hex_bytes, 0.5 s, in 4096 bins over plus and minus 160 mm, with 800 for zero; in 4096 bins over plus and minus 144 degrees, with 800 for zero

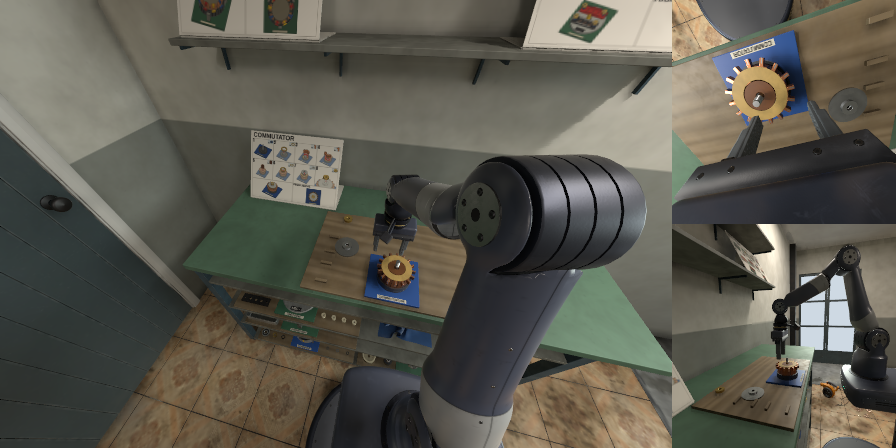R 161 545 424, 0 100 0, -98 0 21, 67. Base. Camera 690, 0 72 70, 100 0 0

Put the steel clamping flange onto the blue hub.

523CDE9A8800800800876800800800
